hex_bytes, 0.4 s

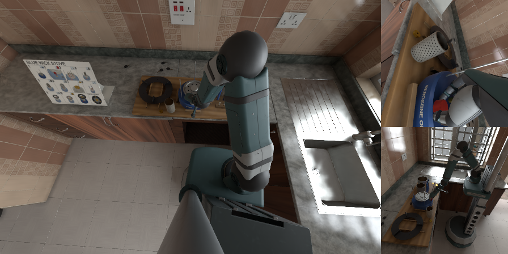R 16 724 483, 24 94 27, -73 -1 69, 12, tips 13 28 124, 17 64 125, 7 45 62. Base. Head 12 67. Camera 831, 0 92 39, 100 0 0

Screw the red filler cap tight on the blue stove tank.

805804801800800800C257DA6818467F69548528007F38288028007FD800800
